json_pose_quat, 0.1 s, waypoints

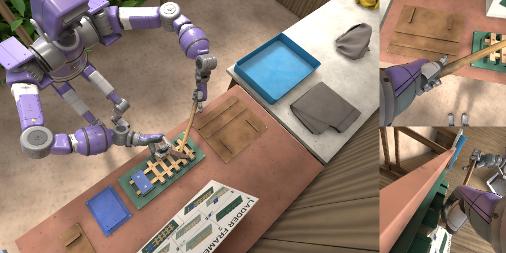R 702 -36 856, 98 -14 -14, 14 99 4, 0, tips 17 40 106, 19 51 108, 7 44 67, -10 41 60. L 598 222 873, -44 -52 -73, -72 -27 64, 0, tips 64 -96 78, 22 -38 63, 5 -41 52, -12 -41 47. Base. Camera 905 -242 1770, -22 37 -90, 76 64 8
{"right": {"position": [0.702, -0.036, 0.856], "rotation": [0.653, 0.068, 0.754, -0.032], "gripper": 0.000, "thumb": [0.017, 0.040, 0.106], "index": [0.019, 0.051, 0.108], "middle": [0.007, 0.044, 0.067], "ring": [-0.010, 0.041, 0.060]}, "left": {"position": [0.598, 0.222, 0.873], "rotation": [0.365, 0.795, -0.480, -0.058], "gripper": 0.000, "thumb": [0.064, -0.096, 0.078], "index": [0.022, -0.038, 0.063], "middle": [0.005, -0.041, 0.052], "ring": [-0.012, -0.041, 0.047]}, "base": [0.000, 0.000, 0.000]}

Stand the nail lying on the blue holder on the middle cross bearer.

{"right": {"position": [0.701, -0.036, 0.853], "rotation": [0.652, 0.068, 0.754, -0.031], "thumb": [0.018, 0.043, 0.105], "index": [0.020, 0.048, 0.106], "middle": [0.006, 0.044, 0.068], "ring": [-0.010, 0.041, 0.059]}, "left": {"position": [0.597, 0.221, 0.875], "rotation": [0.367, 0.792, -0.484, -0.054], "thumb": [0.064, -0.096, 0.080], "index": [0.022, -0.039, 0.058], "middle": [0.005, -0.045, 0.052], "ring": [-0.013, -0.041, 0.047]}}
